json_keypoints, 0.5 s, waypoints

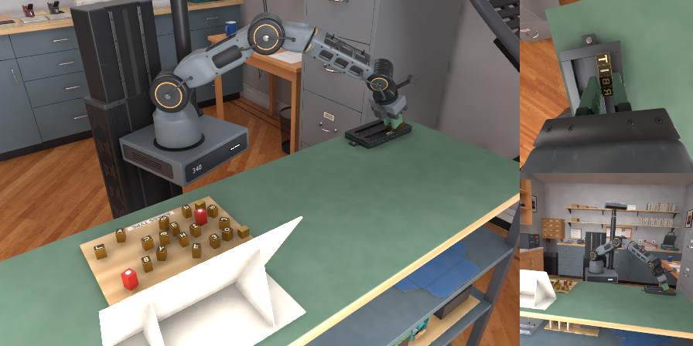R 568 433 908, 14 48 -87, 96 -28 0, 20. Base. Camera 975 -764 1442, -53 67 -51, 79 61 -2
{"arm": {"points": [551.7, 375.1, 1012.3, 548.6, 438.4, 908.4, 587.5, 427.2, 908.3]}, "base": [0.0, 0.0, 0.000]}

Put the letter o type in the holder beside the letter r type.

{"arm": {"points": [550.8, 368.5, 1038.7, 546.3, 432.4, 934.8, 589.3, 419.4, 934.7]}, "base": [0.1, 0.0, 0.000]}
